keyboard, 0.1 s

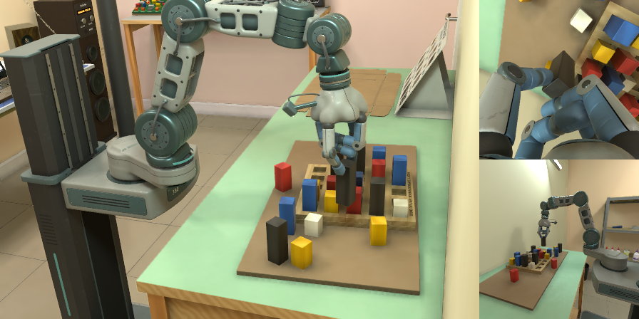R 183 495 1022, 11 99 -9, 60 0 80, 28, tips 0 -24 158, -16 0 128, 0 23 158, 22 0 96. Base. Camera 1536, -3 42 91, 100 7 0

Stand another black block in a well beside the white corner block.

> d16 r8 w10 q4 x15
